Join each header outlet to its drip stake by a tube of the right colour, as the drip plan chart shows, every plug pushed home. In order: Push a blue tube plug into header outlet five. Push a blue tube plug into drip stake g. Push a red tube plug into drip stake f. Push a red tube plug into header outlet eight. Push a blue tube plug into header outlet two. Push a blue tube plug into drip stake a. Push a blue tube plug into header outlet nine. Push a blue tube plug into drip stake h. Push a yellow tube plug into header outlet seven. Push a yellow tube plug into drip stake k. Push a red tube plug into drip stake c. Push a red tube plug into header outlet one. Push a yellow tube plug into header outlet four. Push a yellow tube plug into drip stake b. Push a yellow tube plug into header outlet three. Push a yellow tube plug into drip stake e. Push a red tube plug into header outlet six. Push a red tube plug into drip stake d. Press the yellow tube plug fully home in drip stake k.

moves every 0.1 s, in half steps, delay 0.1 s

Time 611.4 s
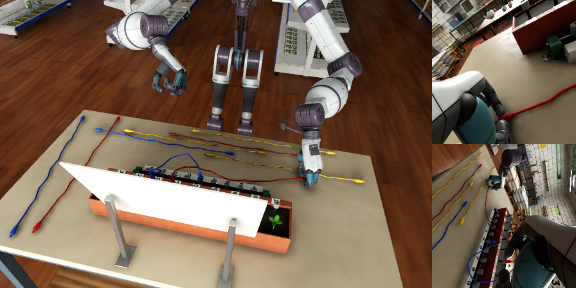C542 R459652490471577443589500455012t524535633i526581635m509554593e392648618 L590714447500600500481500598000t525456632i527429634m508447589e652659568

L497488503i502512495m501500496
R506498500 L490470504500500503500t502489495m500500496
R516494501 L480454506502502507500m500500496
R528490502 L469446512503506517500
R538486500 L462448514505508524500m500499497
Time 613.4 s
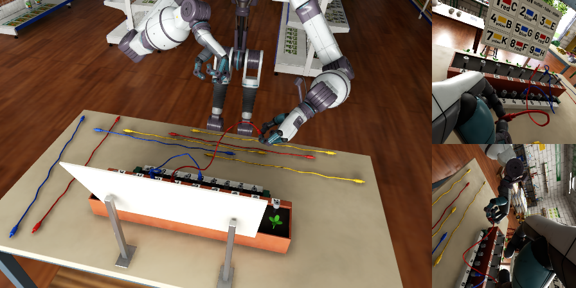C542 R498637492471577443589500455012t524535633i526581635m509554593e413652589 L544674464423559525521486597000t524455632i527430635m509445578e647667573

R529500489 L433472524505512535500
R521510481 L433472524507512537500
R514518477 L431474526507510537500
R512520476 L431472526505510535500
R512520476 L431472526505512535500
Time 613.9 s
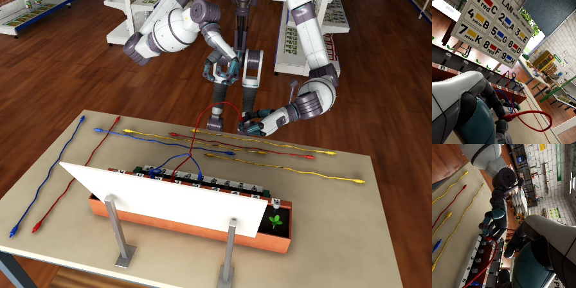C542 R506638488471577443589500455012t524535633i526581635m509554593e419652584 L525665472412530536535491593000t524455632i527430635m509445578e633677576

R512520476 L434476523506510534500
R511522474 L441478521505510530500
R511520477 L455484515503508523500
R509518479 L471488511502504516500
R508514486 L486494506502502510500
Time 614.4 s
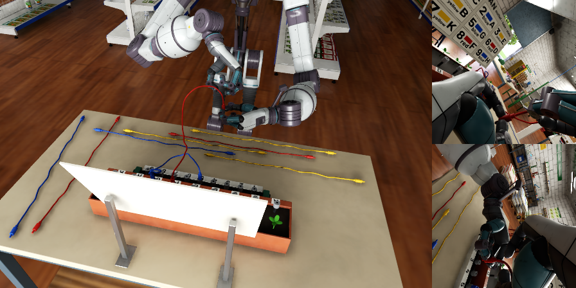C542 R509643481471577443589500455012t524535633i526581635m509554593e423654582 L509657478411504545545499589000t524455632i527430635m509445578e615685577

R505508491
R503502494
Lt502489496
hold
hold
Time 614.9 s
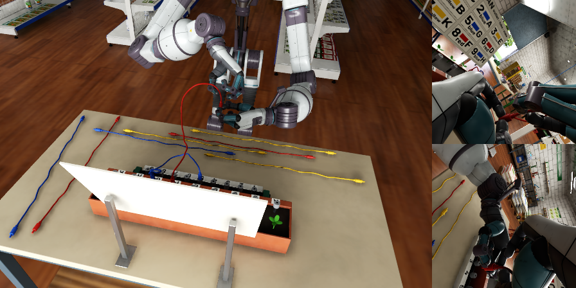C542 R510645479471577443589500455012t524535633i526581635m509554593e424654582 L507656478411500546546500589000t524455632i527430635m509445578e613686578

hold
hold
R499510499494500500500
R498518496489498497500
R496530493482498496500
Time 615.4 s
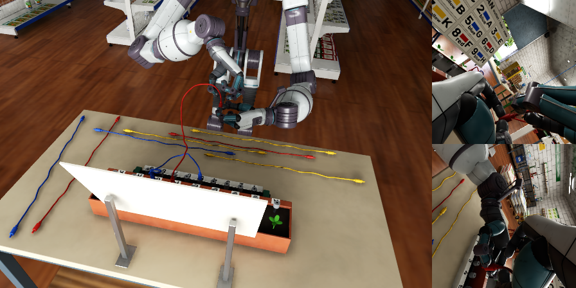C542 R510647478471575441589498455012t524535633i526581635m509554593e424655582 L507656478411500546546500589000t524455633i527429635m509445578e613686578

R494532489476498496500
R496532490480498498500
R497524494484498499500
R499514499
R500506500496500499500
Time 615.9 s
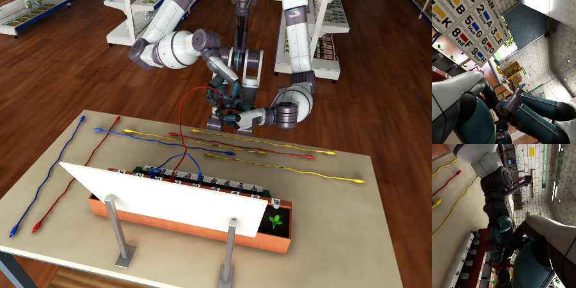C542 R509653476474566429590489457012t524535633i526581635m509554593e422662592 L507656478411500546546500589000t524455633i527429635m509445578e613686578

R500502500499500499500
R500502500 Lt502490496i503513492
hold
hold
hold
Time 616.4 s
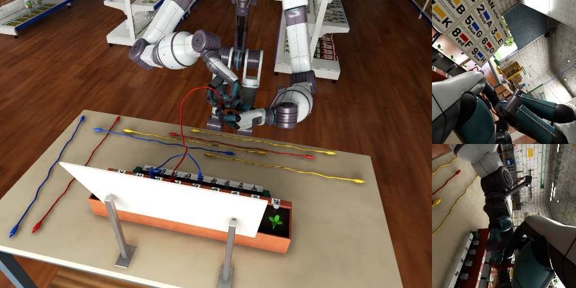C542 R509653476475565429590488457012t524535633i526581635m509554593e422663593 L507656478411500546546500589000t524455633i529430635m509445578e613686578

Ri500499500
Rt500504500i500496500
Ri500495500
Rt500504500i501495500
Rt500499500i501495500
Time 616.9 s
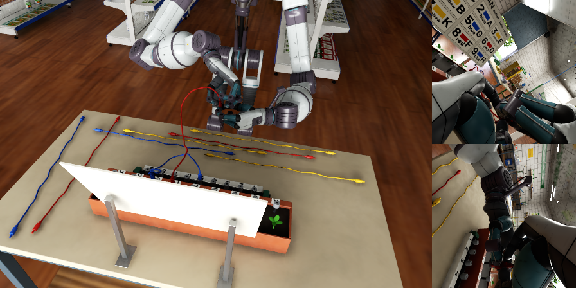C542 R509653476475565429590488457007t524538633i526577635m509554593e422663593 L507656478411500546546500589000t524455633i529430635m509445578e613686578

Rt500497500i501495500
Ri500495500
Ri500495500
Ri500495500
Ri501495500
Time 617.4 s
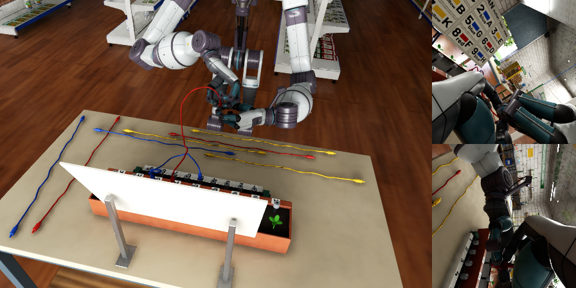C542 R509653476475565429590488457006t524535633i527570635m509554593e422663593 L507656478411500546546500589000t524455633i529430635m509445578e613686578

Rt500501500i500499500
Rt500506498i501496497m500500498
Rt501512496i502491495m500500496
Rt501517493i503486491
Ri503486492m500500496
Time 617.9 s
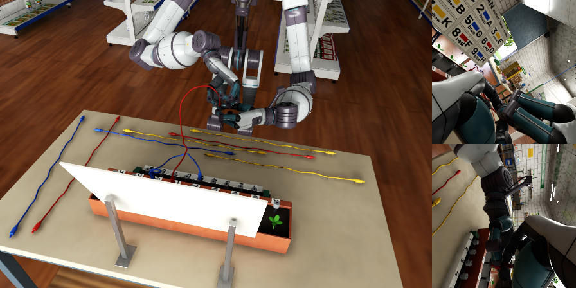C542 R509653476475565429590488457001t524539632i528567635m509554590e422663593 L507656478411500546546500589000t524456633i529430635m509445578e613686578

Ri502486492m500500496
R500500500t502515494m500500496 Lt503489496
Rm500500496
Ri502485492m500500496
hold
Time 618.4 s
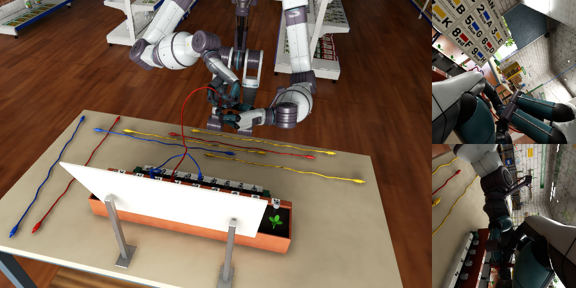C542 R509653476475565429590488457001t524540633i529566635m509555586e422663593 L507656478411500546546500589000t524456633i529430635m509445578e613686578

Rt502516494m500500496
hold
hold
Rt502516493i503485491m500500496 Lt502493497i500508495
Lt500499499i500501499
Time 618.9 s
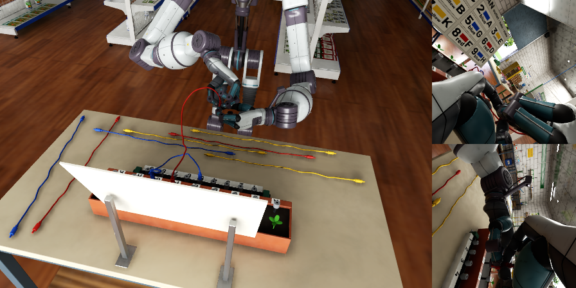C542 R509653476475565429590488457001t524540633i528566635m509556582e422663593 L507656478411500546546500589000t524456633i529430635m509445578e613686578

Lt500501500i500499500
hold
Lt500501500i500499500
hold
Lt500504500i500496500
Lt501509501i499491500m500501506
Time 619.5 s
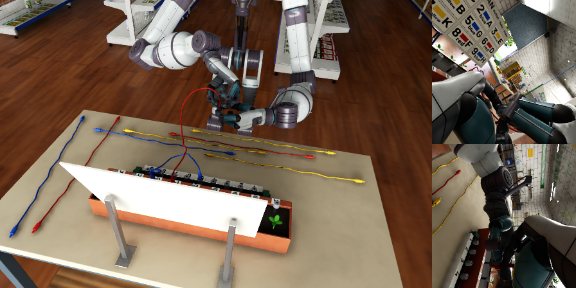C542 R509653476475565429590488457001t523540633i528566635m509556579e422663593 L507656478411500546546500589001t524458634i529428635m509445578e613686578

Lt501509500i498491500m500502509
Lt500504500m500501511
Li499498500m500500508
Li499500500m500499505
R500498500 L503502500
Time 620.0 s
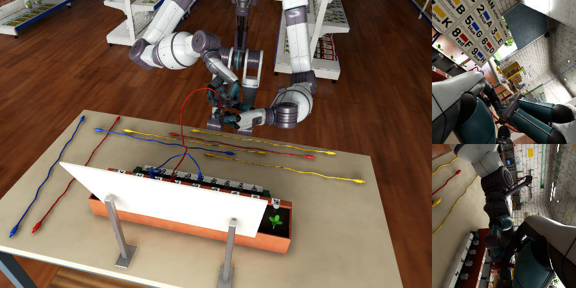C542 R509653476475565428590488458001t523540633i528566635m509556579e422663593 L507656478411500546546500589012t524465634i527418635m509446590e613686578

R499494499 L506502497m500500502
R491492495500502500500 L511502494
R477494484501506499500 L518502490
R458506471503512497500 L524506487
R440522459504518496500 L526508484500500497500
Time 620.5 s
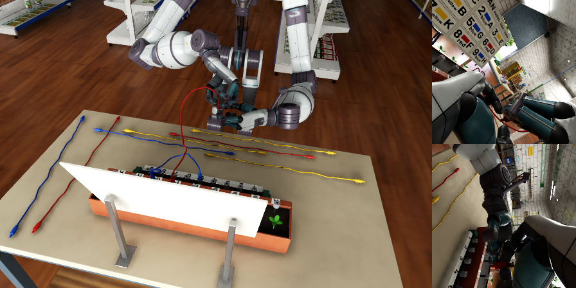C542 R507652474474566429589488456001t523540633i528566635m509556579e421662593 L510657477411500546546500589012t524465634i526419635m509446593e613685578

R428534451504520496500 L525510482498500496500
R424540447504522496500 L521514481496502493500
R419542445504524496500 L515518478494502489500
R419542445506522497500 L511522474491504486500
R421542444504522496500 L506526473491504483500
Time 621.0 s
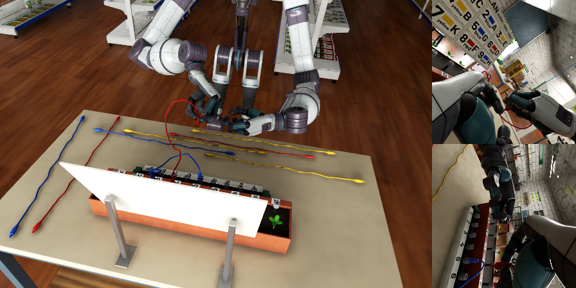C542 R488661462464570438578487439001t523540633i528566635m509556579e422663594 L516660472412506546546500589012t524465634i526419635m509446593e616683574

R419542443504524496500 L504528473490504482500
R421544447504524496500 L505528474490504482500
R424540447504522496500 L506528473490504482500
R431546451504518496500 L506528473490504482500
R447552457503514497500 L504526473490504482500
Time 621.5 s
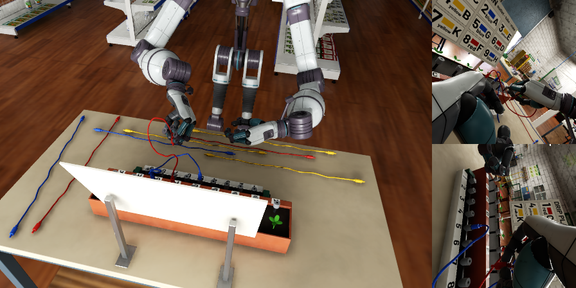C542 R466673447456575451564487424001t523540633i528566635m509556579e424663591 L517668465416523549550500587012t524465634i526419635m509446593e617677566

R464556466501510499500 L502528474490502482500
R481558476 L504526476490502482500
R494552483499502501500 L505522480493502485500
R500538492 L504514484494502489500
R500522494 L503508491496502493500
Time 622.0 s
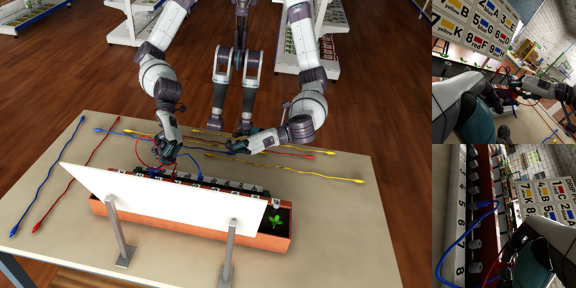C542 R457688439453577456557488419001t523540633i528566635m509556579e429664589 L518676459422540549553500585012t524465634i526419635m509446593e617671559

R500510497
R500504500
L500502500
hold
R500502500501500499500
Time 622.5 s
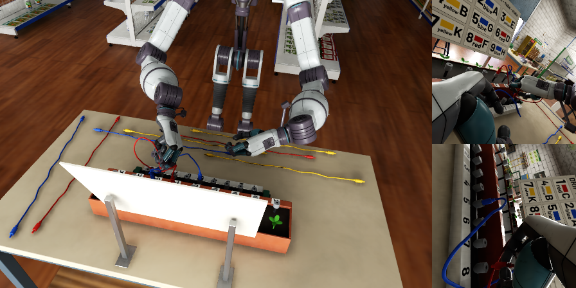C542 R457691438453576456557488419001t523540633i528566635m509556579e430665589 L519677458424543548553499584012t524465634i526419635m509446593e617670557

R499504499506500497500
R496506496510500496500
R497506494513500495500
R498508496513500495500
R500508497
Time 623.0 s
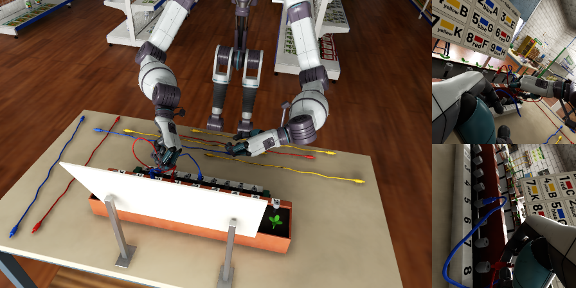C542 R457692438455580460557491418001t523540633i528566635m509556579e430663586 L519677458424543548553500585012t524465634i526419635m509446593e617670557

R500508500
R499508501
R500506500
R500508500
L500500500
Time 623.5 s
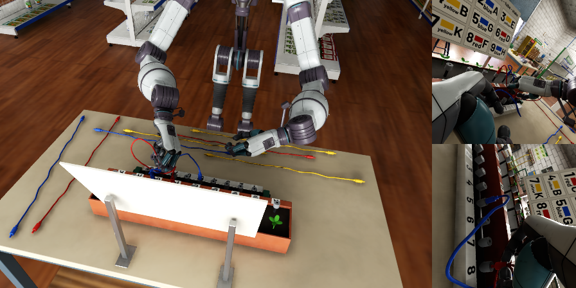C542 R457694438456582463557493418001t523540633i528566635m509556579e430662585 L519677458424543548553500585012t524465634i526419635m509446593e617670557

hold
hold
hold
R499508499
R499512499499500501500
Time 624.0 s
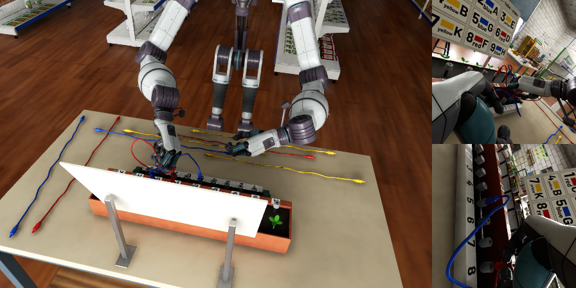C542 R457694438456582463557493418001t523540633i528566635m509556579e430662585 L519678458424543548553499585012t524465634i526419635m509446593e617670558

R497516500
R497520500499500501500
R497524500
R497528500
R496532499
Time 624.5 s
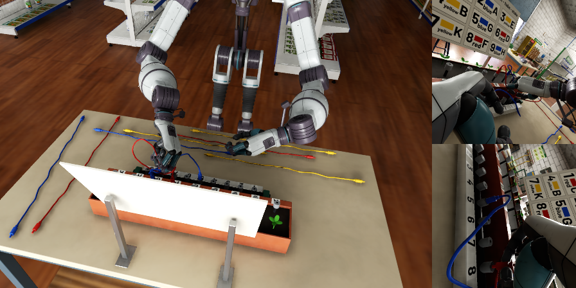C542 R457695438456581462557492418000t522540632i528566635m509556578e431663586 L519677458424543548553500585012t524465634i526419635m509446593e617670558

R496536499
hold
R497510500
R499496501
R500492503
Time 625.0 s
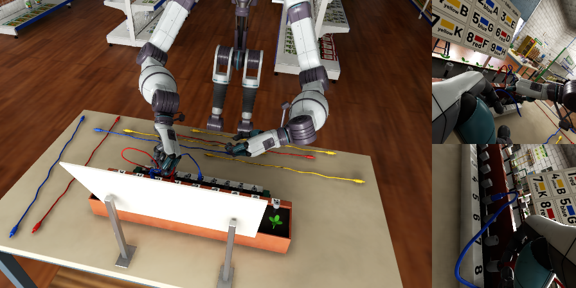C542 R456699437456581462557493418000t521542632i529564634m509556578e431664586 L519678457424543548553499585012t524465634i526419635m509446593e617670558

R501488501
R500490500
R500494500
hold
hold
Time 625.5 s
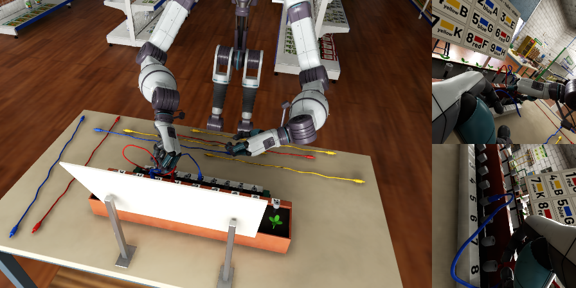C542 R456696438455581462557493418000t521541632i528565635m509556578e431663586 L519677458424543548553500585012t524465634i526419635m509446593e617670557

hold
R500508500
R499520499
R499528499
R499524499
R499520501
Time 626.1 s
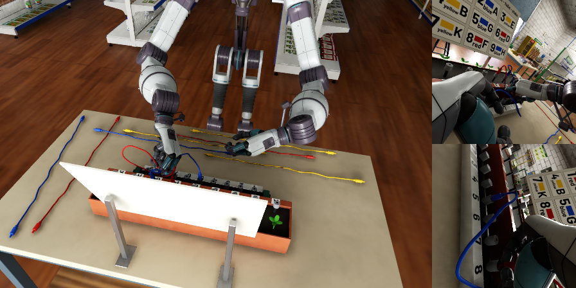C542 R456699437455581462557492418000t520540632i528565635m509556578e431664586 L519677458424543548553500585012t524465634i526419635m509446593e617670558

R499520501
hold
hold
hold
R499506499
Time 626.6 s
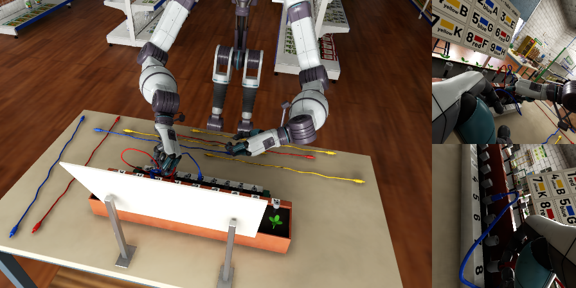C542 R457699437456581462557492418000t519541631i528565635m509556578e432664586 L519678458424543548553499585012t524465634i526419635m509446593e617670558

R497508500
R497510500
hold
hold
hold
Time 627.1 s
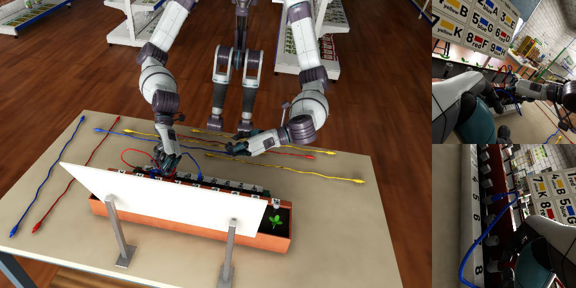C542 R457699437456581462557492418000t520541632i528565635m509556578e431664586 L519677458424543548553500585012t524465634i526419635m509446593e617670558

hold
R497508500
hold
hold
R497506500
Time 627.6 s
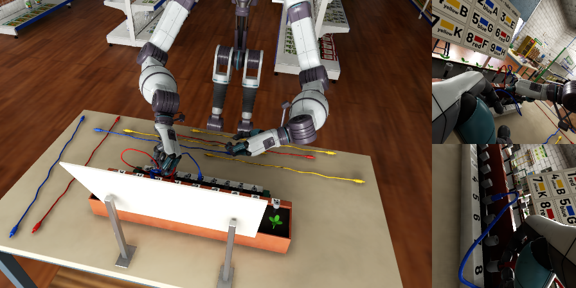C542 R456699437456581462557492418000t520541632i528565635m509556578e431664586 L519677458424543548553500585012t524465634i526419635m509446593e617670558

hold
hold
hold
R499506501
hold
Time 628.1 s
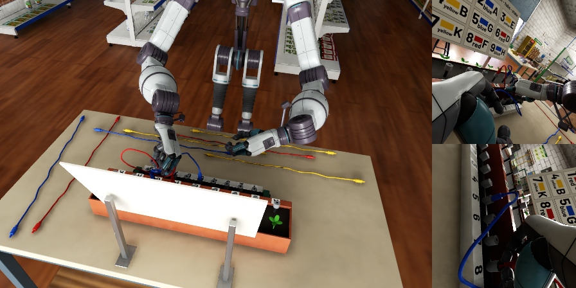C542 R456699437456581462557492418000t520541632i528565635m509556578e431664586 L519677458424543548553500585012t524465634i526419635m509446593e617670557

hold
hold
R499506501496500502500
R500506503490500504500
R500506506487500507500
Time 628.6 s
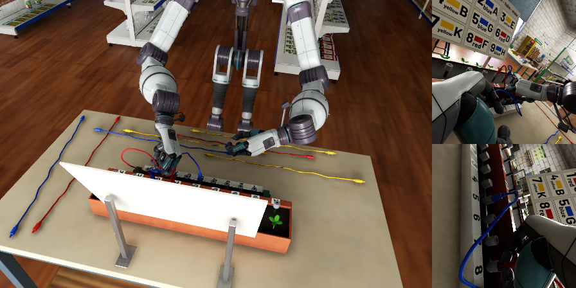C542 R456698437455580460557491418000t520541632i528565635m509556578e431664587 L519677458424543548553500585012t524465634i526419635m509446593e617670557

R500506506487500507500
R500506506486500506500
R500506506489500506500
R500506506493500504500
hold
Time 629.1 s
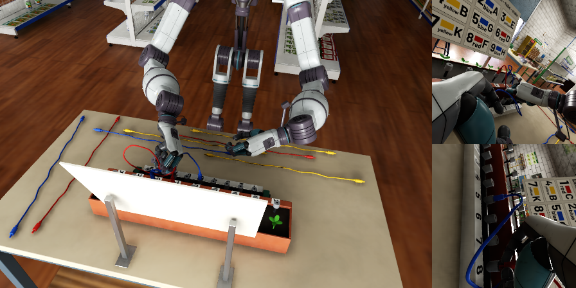C542 R457698438451573452558485420000t520541632i528566635m509556578e432669592 L519677458424543548553500585012t524465634i526419635m509446593e617670558

hold
hold
R499512501
R497522500
R497526500
hold
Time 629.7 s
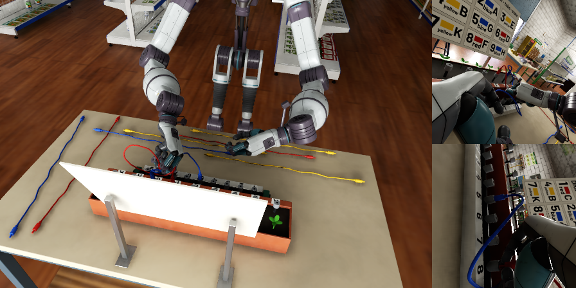C542 R457698438451572451558484420000t520541632i528565635m509556578e432669592 L519677458424543548553500585012t524465634i526419635m509446593e617670557

hold
hold
hold
hold
R499508499
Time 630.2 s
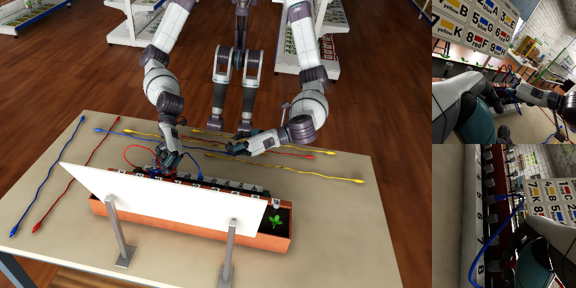C542 R457698438451572451558484420000t519541631i528566635m509556579e432669592 L519678458424543548553500585012t524465634i526419635m509446593e617670558

R497510500
R497512500
R497512500
hold
hold
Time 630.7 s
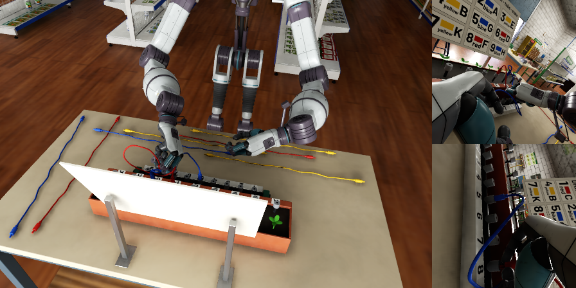C542 R457698438451572451558485420000t519541631i528566635m509556579e432670592 L519677458424543548553500585012t524465634i526419635m509446593e617670557

hold
R497510500
hold
hold
R497508500
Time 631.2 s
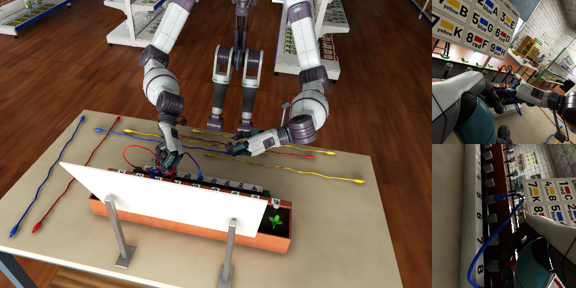C542 R457698438451572451558485420000t519541631i528566635m509556579e432669592 L519677458424543548553500585012t524465634i526419635m509446593e617670558

hold
R499508499
hold
hold
R499506501
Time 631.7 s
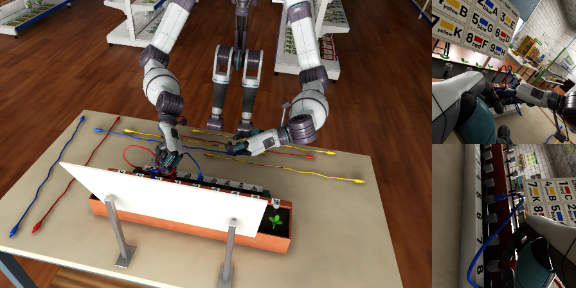C542 R457698438451572451558485420000t520541632i528566635m509556579e432669592 L519677458424543548553500585012t524465634i526419635m509446593e617670557

hold
hold
hold
R499506499506500497500
R497506497510500496500
